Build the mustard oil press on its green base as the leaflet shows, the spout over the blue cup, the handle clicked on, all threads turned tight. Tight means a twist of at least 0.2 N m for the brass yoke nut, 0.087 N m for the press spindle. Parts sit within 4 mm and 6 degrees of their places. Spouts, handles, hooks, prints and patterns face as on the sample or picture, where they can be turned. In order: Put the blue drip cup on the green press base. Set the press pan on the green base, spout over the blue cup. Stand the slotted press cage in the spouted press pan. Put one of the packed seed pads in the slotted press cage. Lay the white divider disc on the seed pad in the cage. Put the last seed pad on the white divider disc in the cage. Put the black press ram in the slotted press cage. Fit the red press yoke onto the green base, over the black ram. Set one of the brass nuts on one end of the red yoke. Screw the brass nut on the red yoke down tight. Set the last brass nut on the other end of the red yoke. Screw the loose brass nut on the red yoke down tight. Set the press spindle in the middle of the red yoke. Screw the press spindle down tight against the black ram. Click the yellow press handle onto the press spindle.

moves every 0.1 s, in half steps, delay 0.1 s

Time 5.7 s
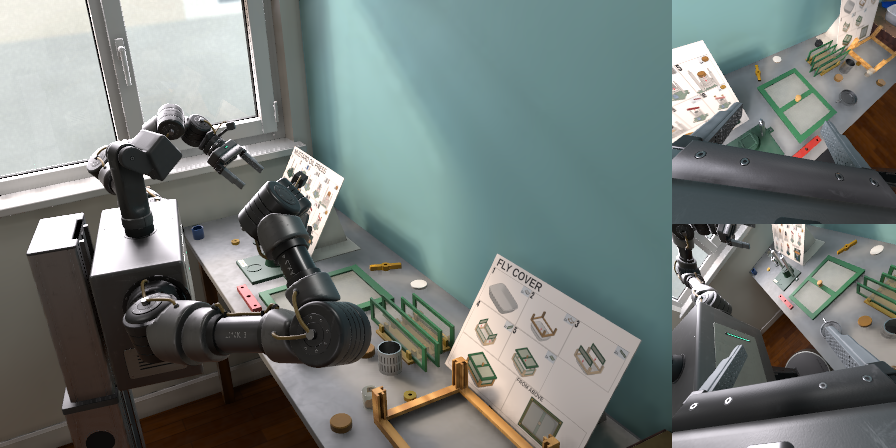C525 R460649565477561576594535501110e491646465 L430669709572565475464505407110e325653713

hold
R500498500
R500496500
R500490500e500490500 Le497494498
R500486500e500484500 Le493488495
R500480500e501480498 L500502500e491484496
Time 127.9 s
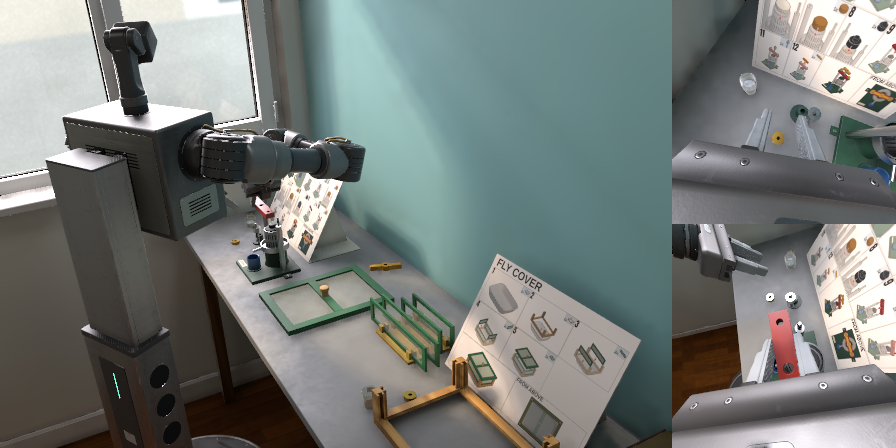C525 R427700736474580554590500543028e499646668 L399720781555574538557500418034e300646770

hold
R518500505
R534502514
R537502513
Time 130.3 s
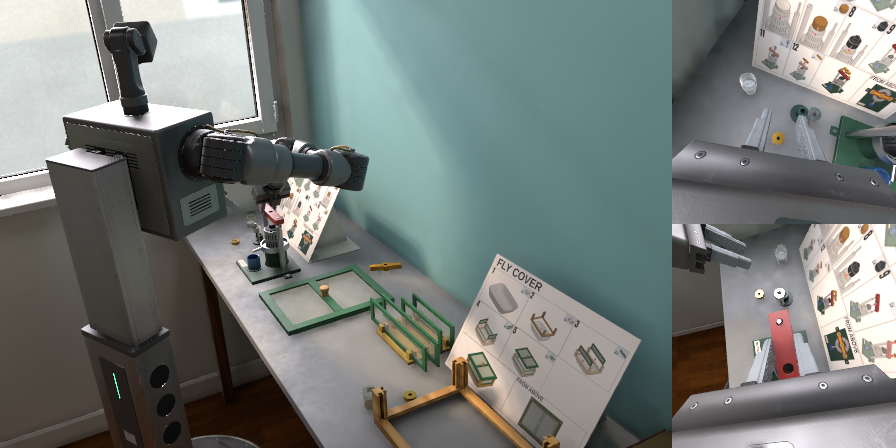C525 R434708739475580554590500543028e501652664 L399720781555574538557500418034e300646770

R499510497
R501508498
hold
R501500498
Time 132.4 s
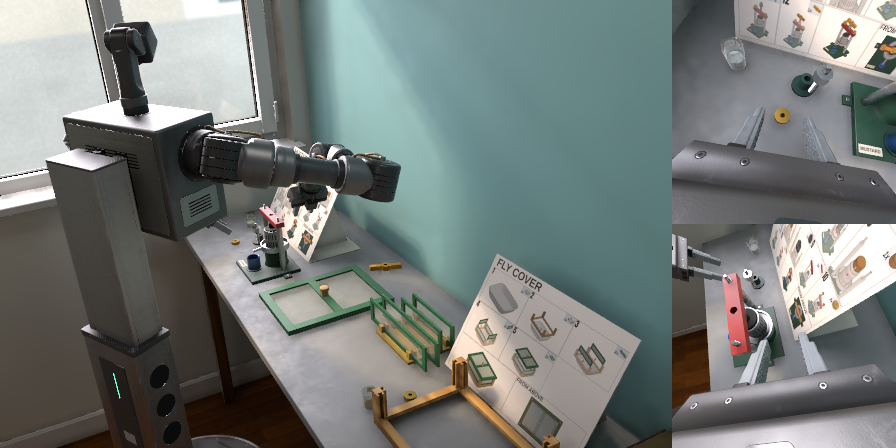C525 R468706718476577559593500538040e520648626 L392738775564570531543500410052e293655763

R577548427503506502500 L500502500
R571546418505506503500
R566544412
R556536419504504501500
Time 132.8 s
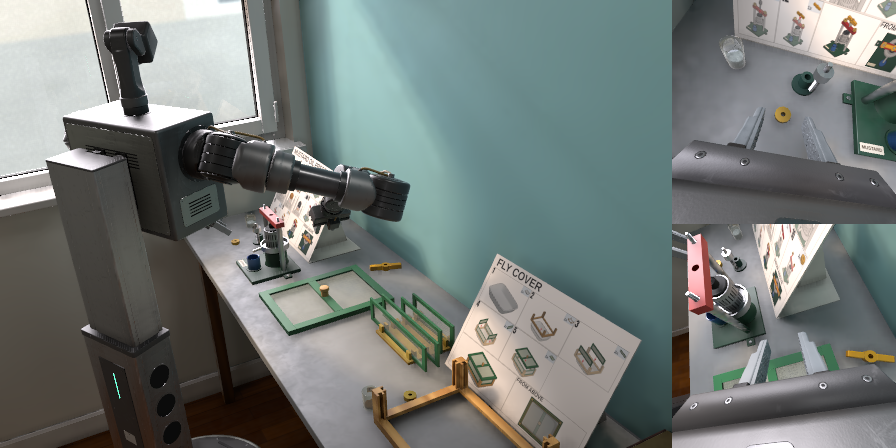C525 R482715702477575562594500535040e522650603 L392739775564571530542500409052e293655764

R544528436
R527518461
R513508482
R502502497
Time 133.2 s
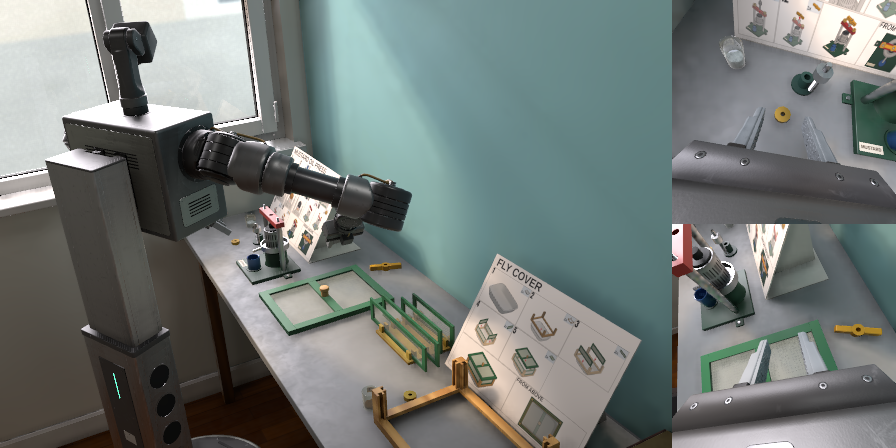C525 R489719693478574563594500533040e521648592 L392739775564571530542500409052e293655764

R499500502500502500500
hold
hold
hold
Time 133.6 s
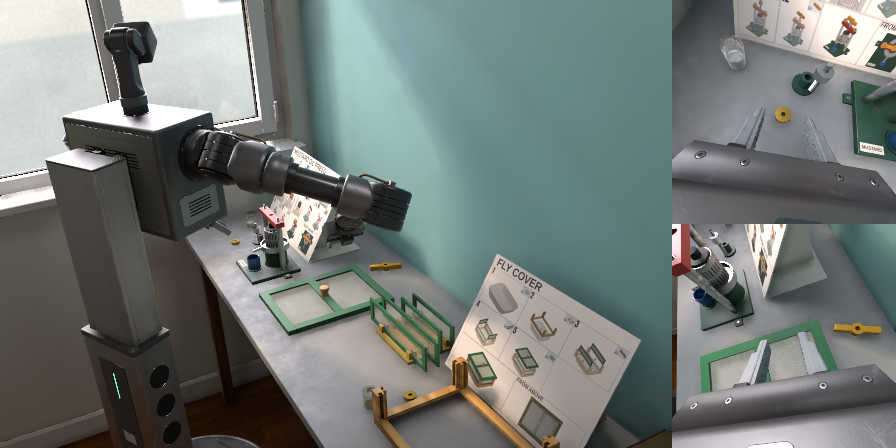C525 R489719693478574563595500533040e521649591 L392739775564571530542500409052e293655764

L515518506
L529540511
L535556512
L529554511
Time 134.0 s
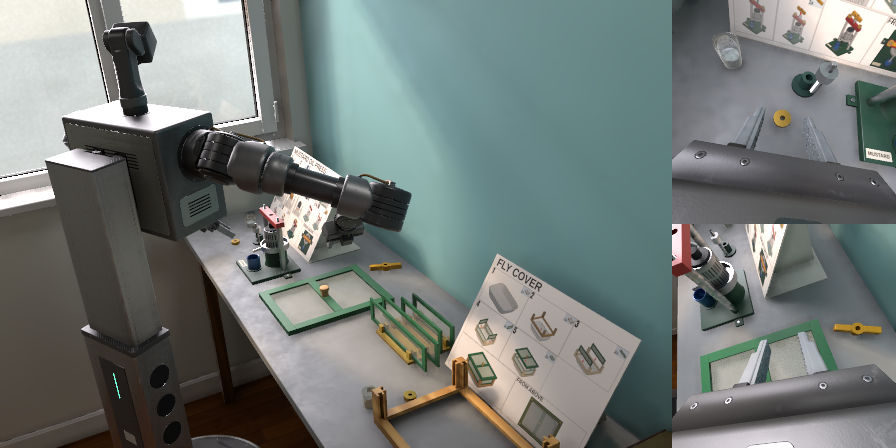C525 R489719693478574563595500533040e521649591 L396745776564571530542500409052e298660763

L517538507
L506522502
R498500499 L500508500
hold
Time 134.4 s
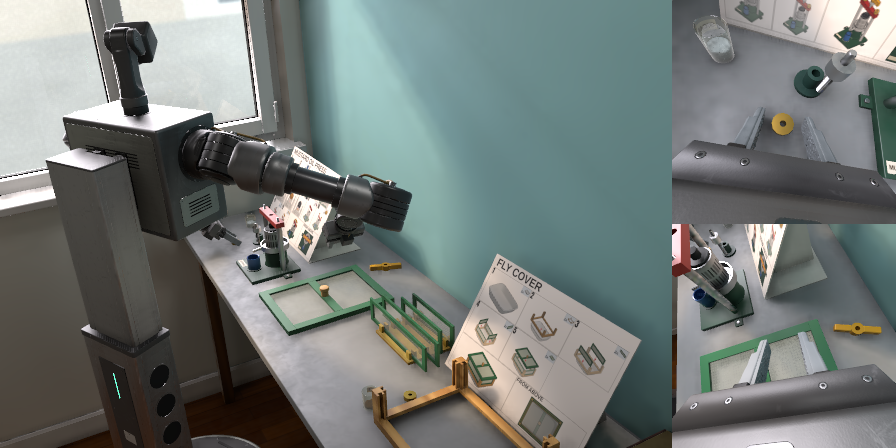C525 R489719693478574563595500533040e521649592 L398751777564571530542500409052e302664763

hold
L500500500500500500470
hold
hold
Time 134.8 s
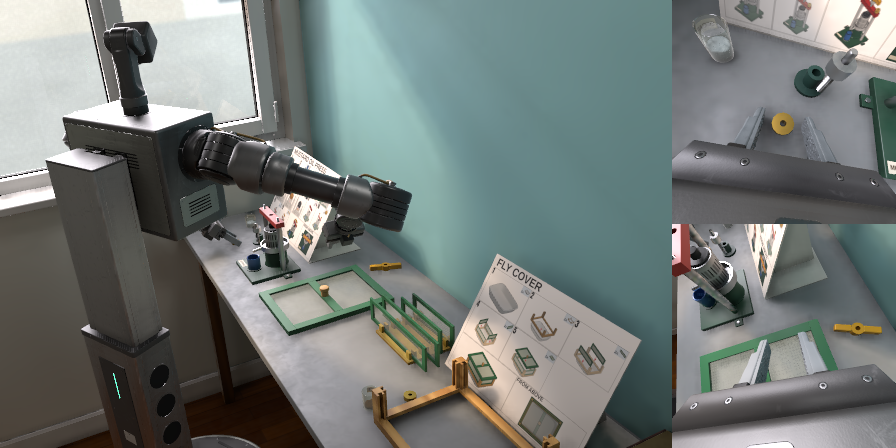C525 R489719693478574563595500533040e521649592 L398751777564571530542500409048e302664763

hold
hold
hold
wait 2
L500476500500500500490
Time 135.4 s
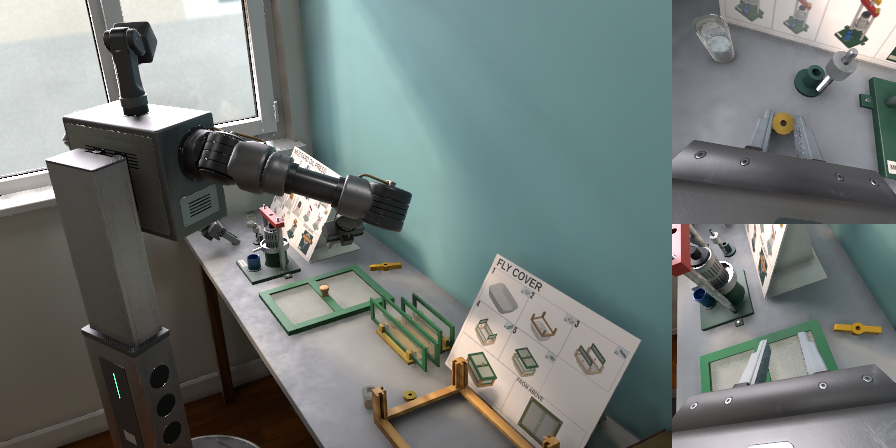C525 R489719693478574563595500533040e521649592 L398751777564571530542500409029e302664763

L501450496
L507420486500506500500
L514408469500512500500e485448519
L528400456500516500500e494446523
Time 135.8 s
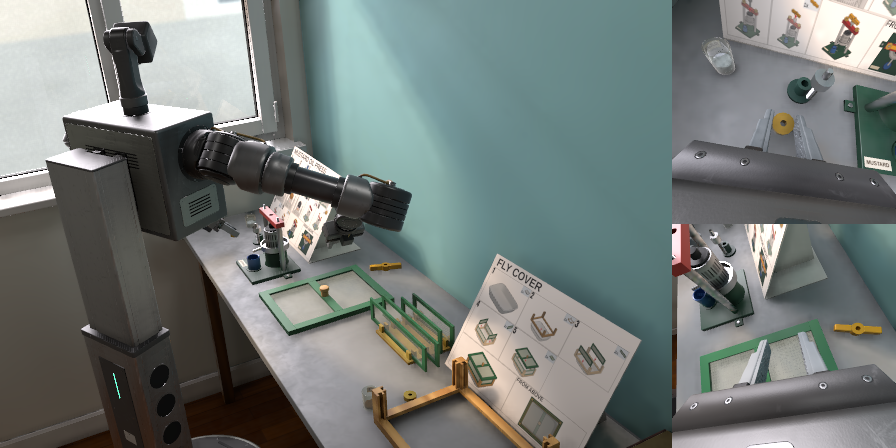C525 R489719693478574563595500533040e521649592 L400738774565571528539500408029e299656765

L538402446500518500500e508452523
L547408440500520500500e523460523
L551408438500520500500e536458525
L556412437498520499500
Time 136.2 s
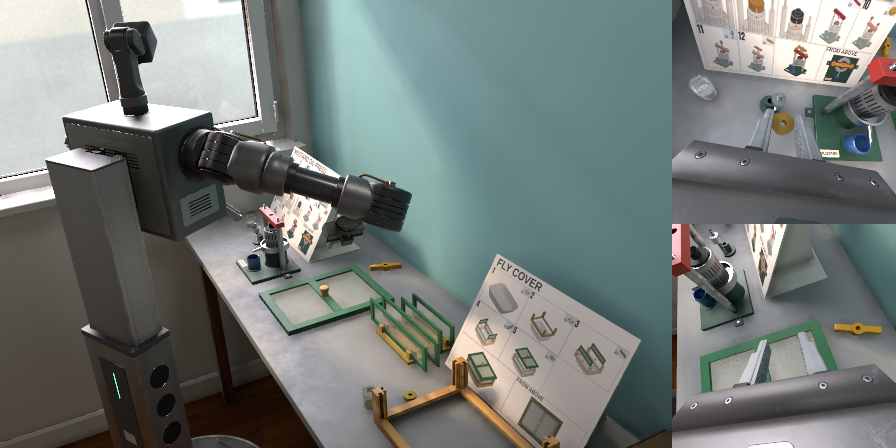C525 R489719693478574563595500533040e521649592 L408719763568571520527501404029e302648770

L558414438498520499500
L556430444500518500500
L551446448500516500500
L544464455500512500500
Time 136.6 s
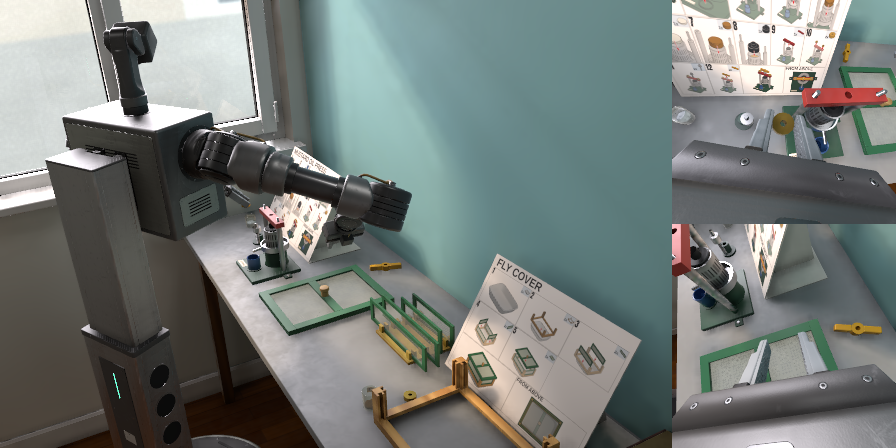C525 R489719693478574563595500533040e521649592 L419704751570570511515500401029e314641774

L533478462500510500500
L521486473
L513490482500504500500
L507494490
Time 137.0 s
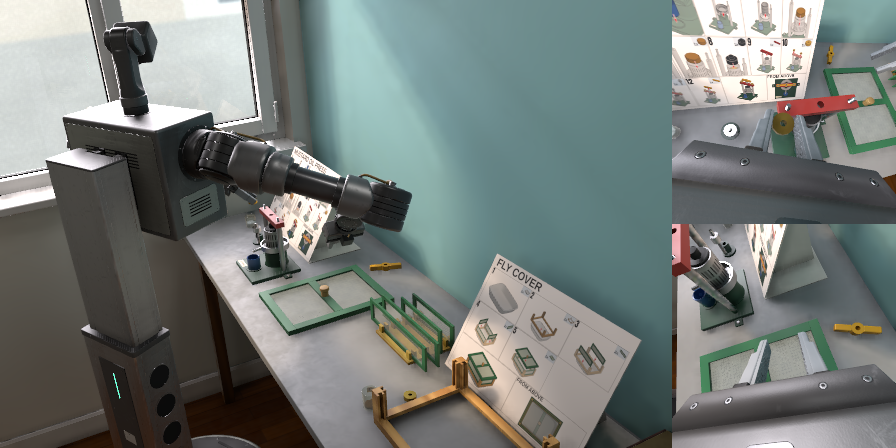C525 R489719693478574563595500533040e521649592 L424701745571570507510501400029e322639775

L503498495500502500500
hold
hold
L500498500
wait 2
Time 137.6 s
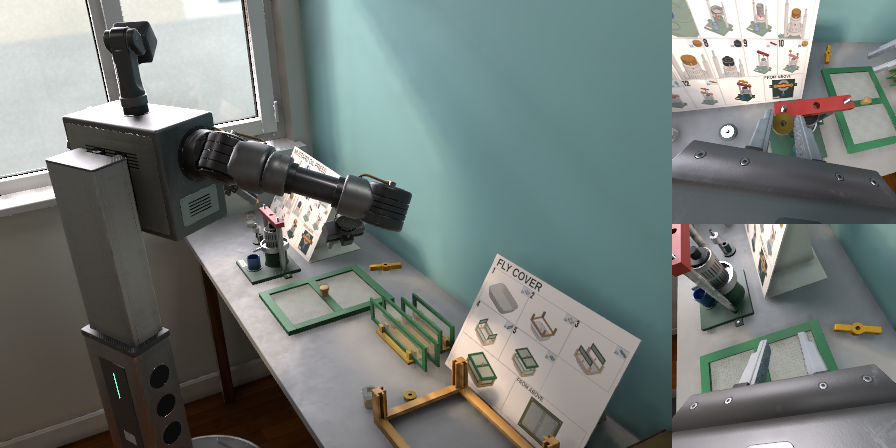C525 R489719693478574563595500533040e521649592 L425700745571570507509501400029e323639775

hold
L510500500
L519502501e523492502
L532502503e532494503
L537502503
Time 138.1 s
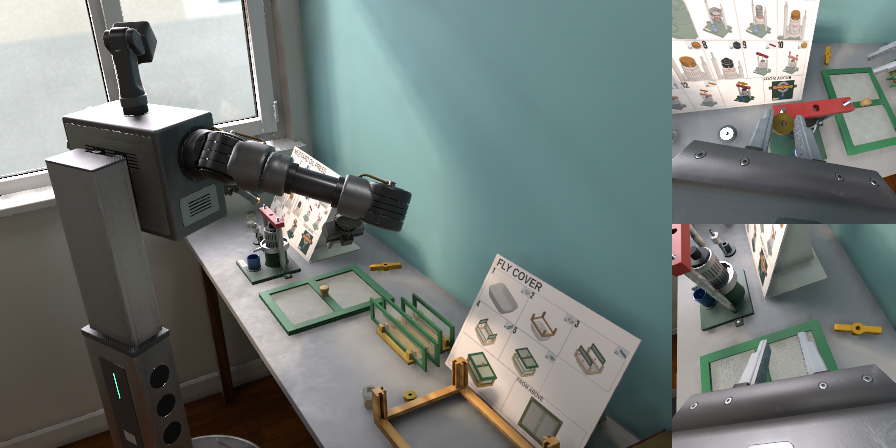C525 R489719693478574563595500533040e521649592 L427701745571570507509501400029e326638776

L530502502
L519500501
hold
hold
